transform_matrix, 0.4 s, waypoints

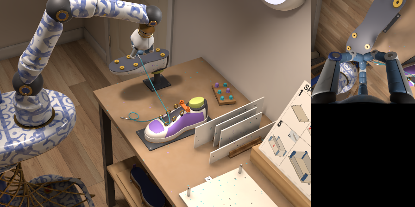R 503 5 230, -6 43 -90, 13 -89 -44, 0, tips 0 -7 130, 7 4 132, -8 4 132. Base. Camera -128 -1460 1313, 34 69 -65, 90 -43 2
matrix: 0.990 0.129 -0.056 0.503 0.140 -0.891 0.432 0.005 0.006 -0.436 -0.900 0.230; gripper: 0.000; thumb: 0.000 -0.007 0.130; index: 0.007 0.004 0.132; middle: -0.008 0.004 0.132
base: 0.000 0.000 0.000

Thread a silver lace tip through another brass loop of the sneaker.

matrix: 0.941 -0.335 -0.042 0.505 -0.304 -0.894 0.329 -0.039 -0.148 -0.297 -0.943 0.190; thumb: 0.000 -0.005 0.129; index: 0.002 0.002 0.129; middle: -0.001 0.002 0.127
